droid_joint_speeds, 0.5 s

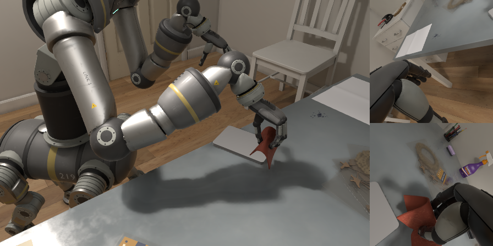R joints 65 40 -25 108 23 -90 29, 719 -284 85, 1 -17 -98, 100 -9 3, 18, tips 13 22 104, 18 56 105, 3 49 105, -10 46 102, -23 48 92. L joints 44 -12 -18 138 -21 -115 3, 566 76 114, 0 0 -100, -100 0 0, 81, tips 13 10 103, 18 -89 104, 3 -89 105, -11 -90 102, -24 -88 86. Torso joints 124. Camera 610 -921 559, -12 81 -57, 99 15 0

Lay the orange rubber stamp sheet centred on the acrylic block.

[-0.01, -0.37, -0.24, 0.11, -0.59, -0.58, 0.64, 0.83, 0.000, 0.000, 0.000, 0.000, 0.000, 0.000, 0.000, 0.000, 0.000, 0.000, 0.000, 0.000, 0.000, 0.000, 0.000, 0.00, 0.00, 0.00, 0.00, 0.00, 0.00, 0.00, 0.00, 0.000, 0.000, 0.000, 0.000, 0.000, 0.000, 0.000, 0.000, 0.000, 0.000, 0.000, 0.000, 0.000, 0.000, 0.000, 0.000]
